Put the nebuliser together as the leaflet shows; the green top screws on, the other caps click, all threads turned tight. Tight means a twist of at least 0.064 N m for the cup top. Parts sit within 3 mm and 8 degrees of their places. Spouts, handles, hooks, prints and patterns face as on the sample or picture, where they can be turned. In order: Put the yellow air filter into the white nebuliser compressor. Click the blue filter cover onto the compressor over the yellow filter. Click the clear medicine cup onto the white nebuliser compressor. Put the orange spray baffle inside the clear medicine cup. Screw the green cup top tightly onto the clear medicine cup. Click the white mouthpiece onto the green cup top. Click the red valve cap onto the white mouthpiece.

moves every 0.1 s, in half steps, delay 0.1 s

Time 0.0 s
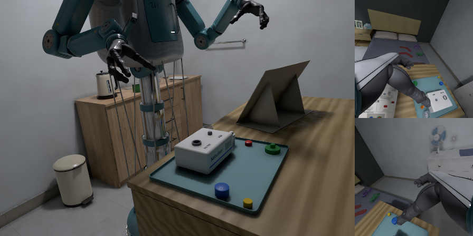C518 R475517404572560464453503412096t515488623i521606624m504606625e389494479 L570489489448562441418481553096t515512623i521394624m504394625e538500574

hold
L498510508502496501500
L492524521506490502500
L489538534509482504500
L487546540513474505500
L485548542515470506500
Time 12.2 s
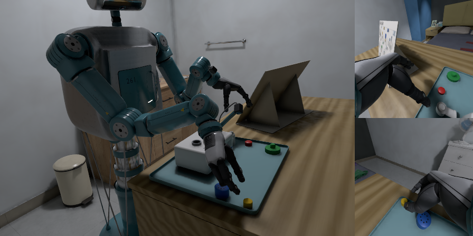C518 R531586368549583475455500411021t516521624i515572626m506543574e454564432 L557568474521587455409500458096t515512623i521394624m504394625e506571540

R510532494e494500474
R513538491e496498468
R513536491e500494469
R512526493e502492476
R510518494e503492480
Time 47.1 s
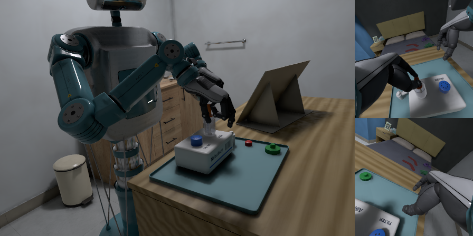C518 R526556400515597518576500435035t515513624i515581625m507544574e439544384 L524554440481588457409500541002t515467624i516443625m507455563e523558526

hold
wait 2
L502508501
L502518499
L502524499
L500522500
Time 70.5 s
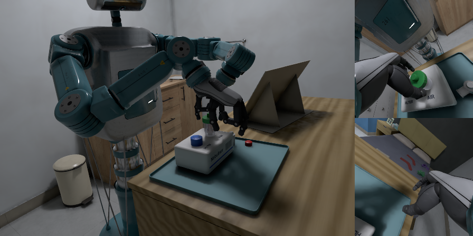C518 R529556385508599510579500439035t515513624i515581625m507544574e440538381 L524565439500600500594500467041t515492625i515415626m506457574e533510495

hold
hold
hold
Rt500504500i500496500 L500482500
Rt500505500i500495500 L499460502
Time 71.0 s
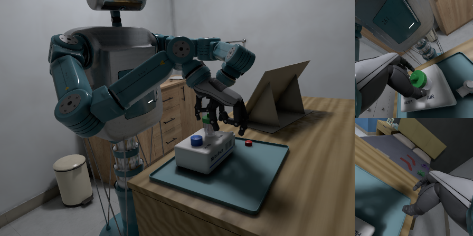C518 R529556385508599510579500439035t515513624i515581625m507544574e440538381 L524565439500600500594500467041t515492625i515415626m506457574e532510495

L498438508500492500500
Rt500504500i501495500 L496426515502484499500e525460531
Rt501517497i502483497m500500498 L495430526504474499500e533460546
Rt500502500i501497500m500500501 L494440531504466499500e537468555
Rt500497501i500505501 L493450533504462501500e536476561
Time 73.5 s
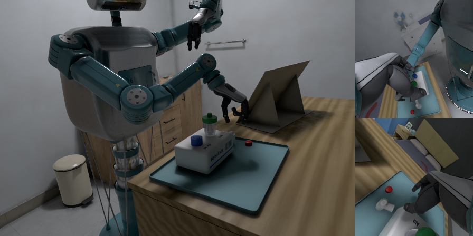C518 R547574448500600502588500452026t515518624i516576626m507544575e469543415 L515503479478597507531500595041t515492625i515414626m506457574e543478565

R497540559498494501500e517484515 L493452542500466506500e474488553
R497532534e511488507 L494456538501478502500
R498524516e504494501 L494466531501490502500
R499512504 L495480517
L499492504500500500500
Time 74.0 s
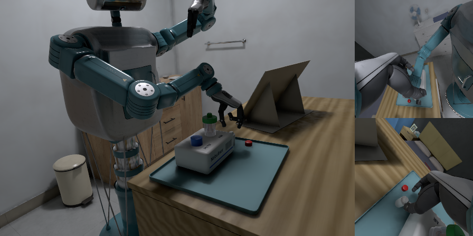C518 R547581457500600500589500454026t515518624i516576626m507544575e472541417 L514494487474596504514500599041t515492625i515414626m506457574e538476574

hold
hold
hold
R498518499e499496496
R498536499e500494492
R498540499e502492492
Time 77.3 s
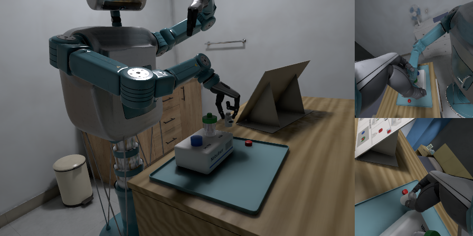C518 R544570456500600500600500490012t515527624i515563625m507544566e472528404 L514493487474597504514500599041t515492625i515414626m506457574e538476575

R482446499500462500500m500500497
R478448498502462501500e486466465
R474450495502462501500
R471450492500462500500
R470454490500462500500
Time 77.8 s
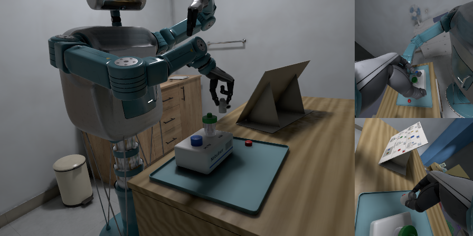C518 R538556456500600500597500525012t515527624i515563625m507544563e468520395 L514493487474597504514500599041t515492625i515414626m506457574e538476575

R467456483500462500500
R463462476500462500500
R462468465500462500500
R462478455499462502500
R469494444499464502500
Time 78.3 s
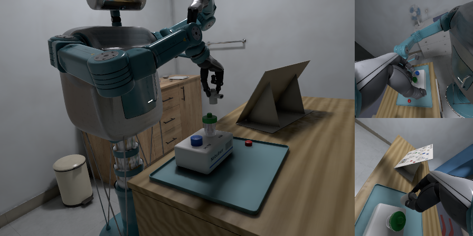C518 R528546449501600500582499557012t515527624i515563625m507544562e461516386 L514493487474597504514500599041t515492625i515414626m506457574e538476575

R478510443502468501500
R488524458500480500500
R496528476500492500500
R498520491499498502500 L499500502
hold
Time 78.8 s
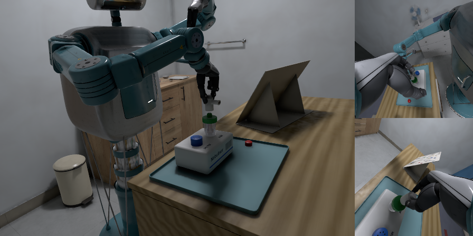C518 R524550439500600501569499572012t515527624i515563625m507544562e453518380 L514493487474597504514500599041t515492625i515414626m506457574e538476575

hold
hold
R501506502498502499500
R501512502496506499500
R499516502
R498518501
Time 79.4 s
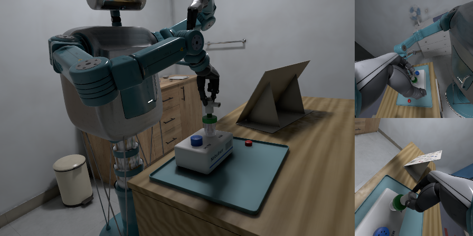C518 R524551439500600499571501571012t515527624i515563625m507544562e453519380 L514493487474597504514500599041t515492625i515414626m506457574e538476575

R498520499499500502500
R499520498
R499524498499500504500
R499526498
hold
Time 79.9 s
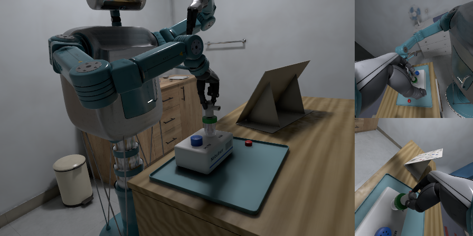C518 R524554439500600499571501570012t515527624i515563625m507544562e452520380 L513493487474597504514500599041t515492625i515414626m506457574e538476575

hold
R499518498
hold
Rt503526491i505474489
R499510498t501509498i502491498
R498506499500500500500t500499500i500501500
R500502500t500499500i500501500
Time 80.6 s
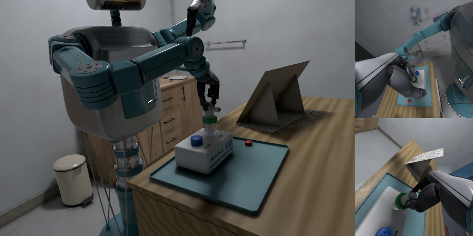C518 R524555439499600499571502570013t515526624i515564625m507544562e452521380 L513493487474597504514500599041t515492625i515414626m506457574e538476575

R500500500t500498500i500501500
Rt500498500i500501500
Rt500495500i500505500m500500502
Rt500493500i500510500m500499506
Rt500495500i500508500m499500507
Ri500504500m499500506
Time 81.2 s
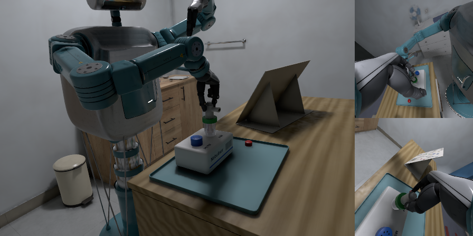C518 R524555439499600499571502570022t515521624i515571625m507544565e452521380 L513493487474597504514500599041t515492625i515414626m506457574e538476575

R500496500t500501500m500500506
R500480500i500499500
R499464504m500500503
R499454520502508501500
R498454539503516503500e523470508
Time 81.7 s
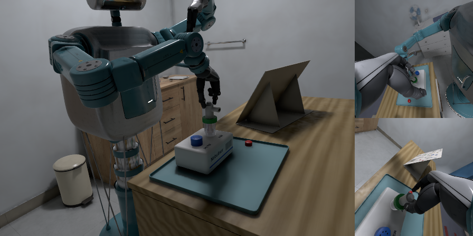C518 R524552439499600499571501570025t515519624i515575625m507543573e453519380 L513493487474597504514500599041t515492625i515414626m506457574e538476575

R499470551507526506500
R501488558509534506500
R503500559509536504500
R504504557509538504500
R505510553509538504500
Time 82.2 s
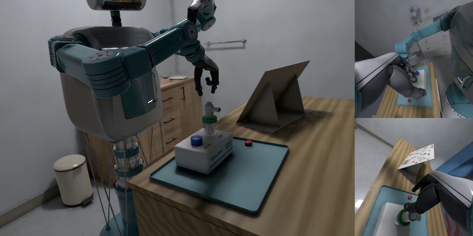C518 R524545454496600506588501548024t515520624i515574625m506544574e461516386 L514493487474597504514500599041t515492625i515414626m506457574e538476575

R508514550509538504500
R511516544512538503500
R514520541512538501500
R516526535510536501500
R520530528510536501500
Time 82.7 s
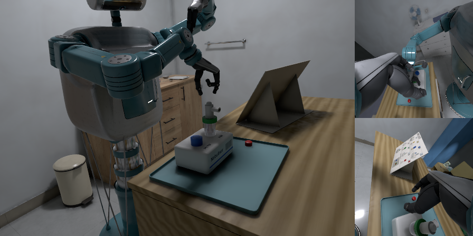C518 R526549466496599516598501518024t515520624i515574625m506544574e467519393 L514493487474597504514500599041t515492625i515414626m506457574e538476575

R524532521510538501500
R526536511510538501500
R526536503511538499500
R526536496511538497500e502526517
R527536491509538496500
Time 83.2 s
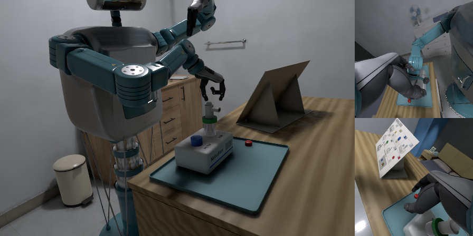C518 R533557471503597525599501484024t515520624i515574625m506544574e470527401 L514493487474597504514500599041t515492625i515414626m506457574e538476575

R526536486509536496500
R525536482509536496500
R524536479509538496500
R524534479508538494500
R525534476508538494500
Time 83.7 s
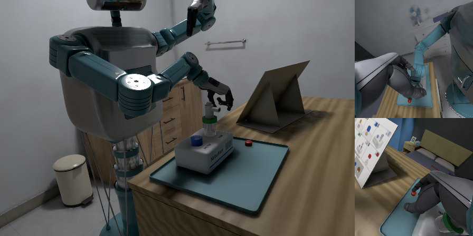C518 R540567467516594531587501452024t515520624i515574625m506544574e469534405 L513493487474597504514500599041t515492625i515414626m506457574e538476575

R524534473508538494500
R524534471508538494500e495520517
R524534471506536491500e497518518
R525536469504536491500e497520520
R525540467504538491500e498522524
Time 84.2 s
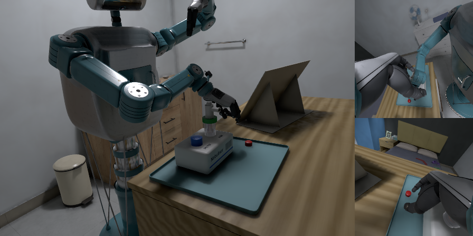C518 R548576459534590528563501423024t515520624i515574625m506544574e468542411 L513493487474597504514500599041t515492625i515414626m506457574e538476575

R528540466504538491500
R527540468504532493500
R524538471503524495500e504504518
R520534480e508494508
R513524489501504498500e508492502
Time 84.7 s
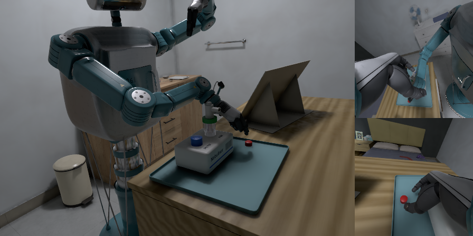C518 R555586451546587521541501409024t515520624i515574625m506544574e468545416 L514493487474597504514500599041t515492625i515414626m506457574e538476575

R505512495
R502504499
L500500500
hold
hold
R507514504
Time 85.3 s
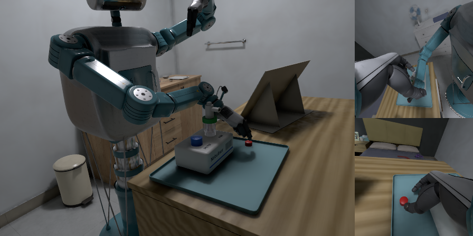C518 R557589449547586520539500408024t515520624i515574625m506544574e469544416 L514493487474597504514500599041t515492625i515414626m506457574e538476575

R514528508
R516534508
R514530508
R511522505
R509516504
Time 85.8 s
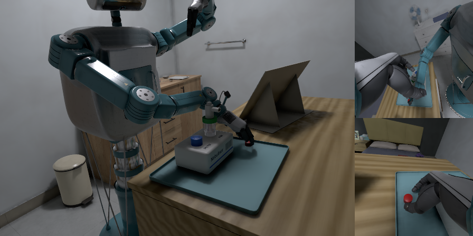C518 R560596451547586520539501408024t515520624i515574625m506544574e470546422 L514493487474597504514500599041t515492625i515414626m506457574e538476575

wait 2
R500500500
hold
Rt500502500i500497500
Rt500504500i500494500
hold
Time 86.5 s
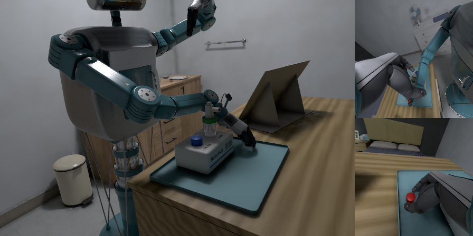C518 R561598451547586520539500408023t515520624i515573626m506544574e470546423 L514493487474597504514500599041t515492625i515414626m506457574e538476575

Rt500504500i500494500
Rt500503500i500494500
Rt500503500i500494500
Rt500503500i500494500
Rt500501500
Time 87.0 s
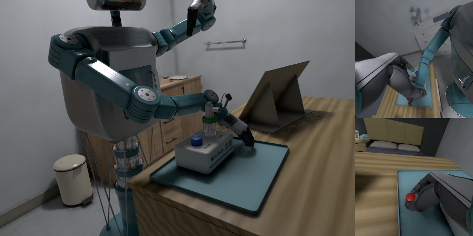C518 R561598451547586520539500408014t515525624i515565626m506544574e470546423 L514493487474597504514500599041t515492625i515414626m506457574e538476575

Rt501506499i501493498
Rt501513497i502487495m500500497
R500498500t502519495i503483494
R500480500500498500500m500500497
R499456498500496500500t502520494i503484494m500500497e507480475
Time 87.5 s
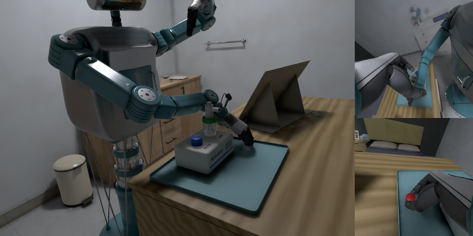C518 R561597452547586520539501408012t515526624i516561625m506544571e470546423 L514493487474597504514500599041t515492625i515414626m506457574e538476575

R497428497500490500500t501519495m500500497e514456454
R491406494500486500500i502483494m500500497e511446443
R484396492500482500500e502450438
R474394489500480500500m500500497e493456438
R464396487500478500500e486458434
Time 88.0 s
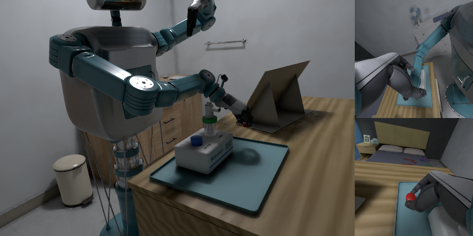C518 R558575450544586525549500413011t515526624i515562625m506544567e472536411 L514493487474597504514500599041t515492625i515414626m506457574e538476575

R455398482500478500500e480458433
R443408479499478502500t502518495i503483494m500500497e470466434
R432416474499478502500e459478436
R421428471500478500500e449482433
R414442467502480501500e441482433
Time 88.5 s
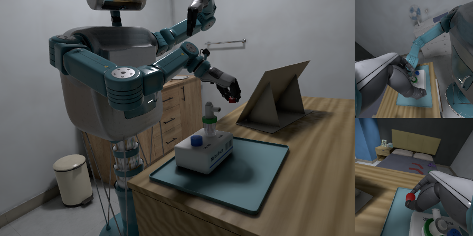C518 R541549444538586534567500426011t515526624i516562625m507544563e462526391 L514494487474597504514500599041t515492625i515414626m506457574e538476575

R414462467502484501500e436486438
R419482471500486500500
R441506480
R470522488
R491520496
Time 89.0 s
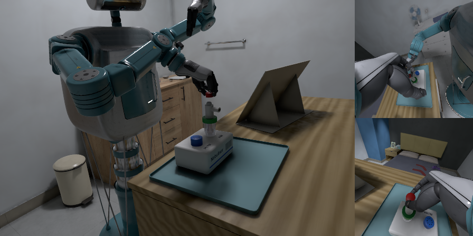C518 R524545439535586538574499433011t515526624i516562625m507544563e450524380 L513493487474597504514500599041t515492625i515414626m506457574e538476575

hold
hold
R500506500501500504500
R502512499502500507500
R502514499
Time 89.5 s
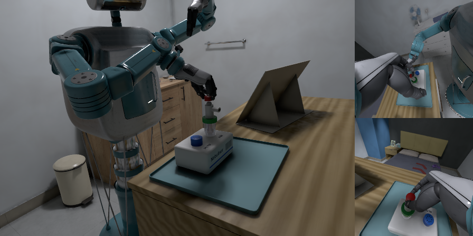C518 R523547438533586538574502433011t515526624i516562625m507544563e448526379 L514493487474597504514500599041t515492625i515414626m506457574e538476575

R501516498
R500516500
R500516500
hold
hold
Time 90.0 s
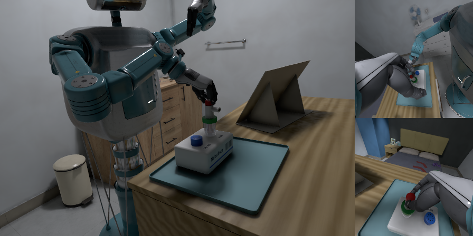C518 R524551438532586539574503433011t515526624i516562625m507544563e447528379 L514493487474597504514500599041t515492625i515414626m506457574e538476575

hold
R500502500t501514496i502487496m500501500
R500500500t500505499i500496499
Rt500499500i500501500m500499500
R499500502t500499500i500501500m500499500
R499496502495500505500t500498500i500501500
R501492502487500511500t500498500i500502500
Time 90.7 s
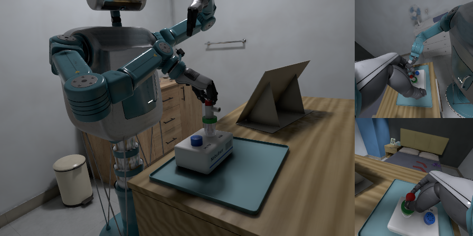C518 R524551438532587538574503433014t515525624i515564625m507544563e447528379 L514494487474597504514500599041t515492625i515414626m506457574e538476575

R503490505479500517500t500497500i500503500
R505488505476500523500t500498500
R505488505473500524500t500501500i500503500m500500504e556454529
R504488507471500523500m500500506e555450533
R502488507472500522500i500502500m500501507e549446534
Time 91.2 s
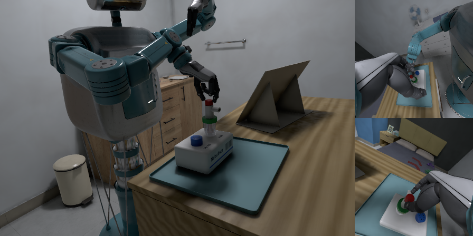C518 R524548438515597519573502432018t515523624i515568625m507543565e459520385 L514493487474597504514500599041t515492625i515414626m506457574e538476575

R502488507474500522500m500500506e543442532
R503490505479500517500m500500505e534448528
R501492502486500513500e522462520
Re508480508
R500498500498500501500m500500501
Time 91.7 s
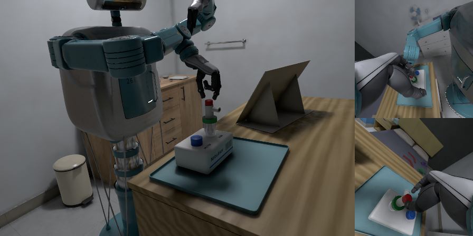C518 R524546439500600501573501432018t515524624i515570626m507544573e469507392 L514493487474597504514500599041t515492625i515414626m506457574e538476575

R500500500
hold
Rt500502500i500497500
Rt500505500i500495500
Ri500495500
Rt500504500i500495500
